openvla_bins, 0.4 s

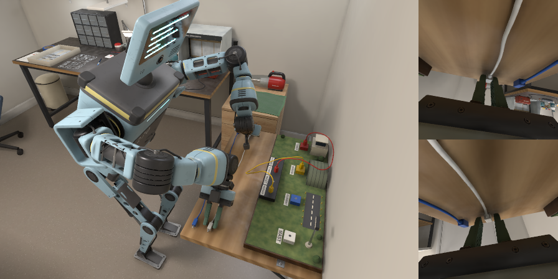R 5 282 887, -24 97 -6, 93 22 -29, 24. L 202 -34 1277, 28 14 95, -93 -23 30, 12. Base. Camera 792, -2 -78 -62

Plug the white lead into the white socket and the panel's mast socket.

128 128 128 128 128 128 0 128 128 128 128 128 128 0 128 128 128
